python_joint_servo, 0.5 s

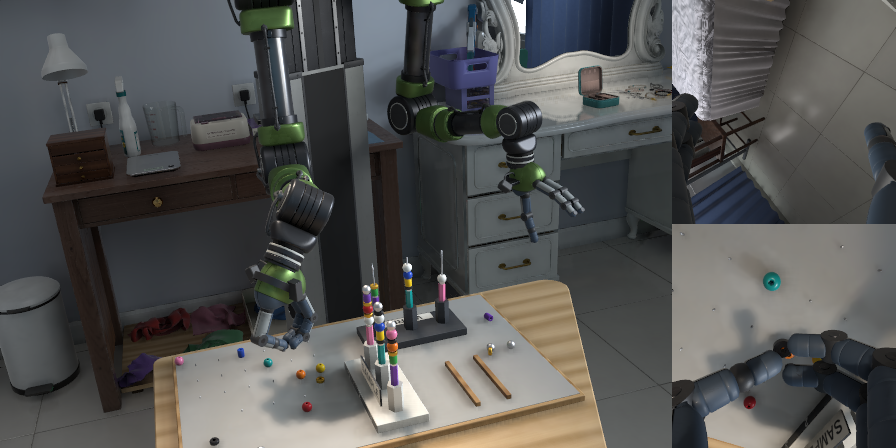R joints 26 3 99 -32 -77 -127, 454 -472 62, 0 -1 -100, -18 98 -1, 1, tips 0 -10 129, 12 11 131, -12 6 129. L joints 0 -18 119 -2 -100 -3, 438 224 68, 66 0 -76, -75 6 -65, 126, tips 0 75 145, 12 -74 147, -12 -74 147. Torso joints 641. Base. Camera 1346 -957 670, -77 52 -37, 59 81 -9
right.servo_j([0.462, 0.057, 1.723, -0.562, -1.342, -2.209])
right.gripper.move(0.001)
right.move_thumb(0.000, -0.010, 0.129)
right.move_index(0.012, 0.011, 0.131)
right.move_middle(-0.012, 0.006, 0.129)
left.servo_j([0.001, -0.314, 2.076, -0.034, -1.744, -0.051])
left.gripper.move(0.126)
left.move_thumb(0.000, 0.075, 0.145)
left.move_index(0.012, -0.074, 0.147)
left.move_middle(-0.012, -0.074, 0.147)
torso.move(0.641)
base.move(0.000, 0.000, 0.000)

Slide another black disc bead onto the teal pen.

right.servo_j([0.215, 0.046, 2.014, -0.531, -1.579, -2.373])
right.gripper.move(0.000)
right.move_thumb(0.000, -0.008, 0.128)
right.move_index(0.012, 0.005, 0.127)
right.move_middle(-0.012, 0.005, 0.129)
